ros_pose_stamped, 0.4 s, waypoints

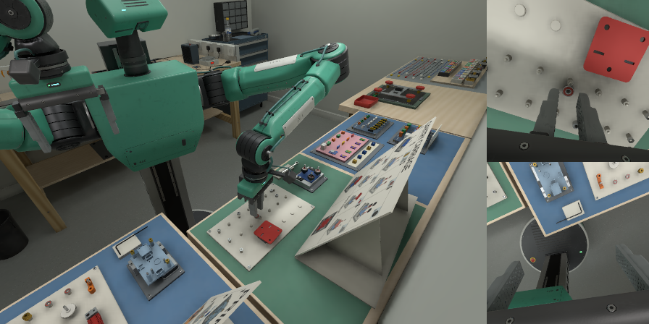R 363 -178 341, 0 0 -100, 0 -100 0, 110. L 475 154 40, 0 0 -100, 42 -91 1, 22. Camera 891 -115 556, -71 40 -58, 52 85 -5
right_pose: {position: {x: 0.3630, y: -0.1779, z: 0.3410}, orientation: {x: 1.000, y: 0.000, z: -0.001, w: 0.000}}
right_gripper: {position: 0.1100}
left_pose: {position: {x: 0.4751, y: 0.1539, z: 0.0402}, orientation: {x: 0.977, y: 0.215, z: 0.002, w: 0.002}}
left_gripper: {position: 0.0218}

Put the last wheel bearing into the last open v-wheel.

right_pose: {position: {x: 0.3631, y: -0.1777, z: 0.3410}, orientation: {x: 1.000, y: 0.000, z: -0.001, w: 0.000}}
left_pose: {position: {x: 0.4751, y: 0.1545, z: 0.0193}, orientation: {x: 0.976, y: 0.216, z: 0.001, w: 0.002}}
